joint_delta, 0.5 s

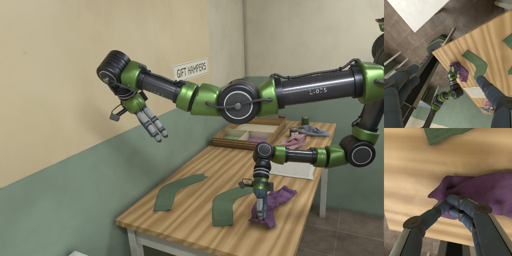R joints -24 11 86 47 -85 104, 477 62 824, -2 14 -99, 18 -97 -14, 0, tips 0 -6 146, 12 7 147, -12 7 148. L joints 16 75 39 38 -109 150, 716 330 1217, -42 -21 -88, 76 -62 -21, 100, tips 0 59 145, 12 -58 147, -12 -58 147. Torso joints 653. Base. Camera 163 1040 1500, 49 -82 -29, -87 -49 -8

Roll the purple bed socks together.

R520497499543495482500t500526485i500479490m500478489 L500500500500500500501t500500500i500500500m500500500 B500500500
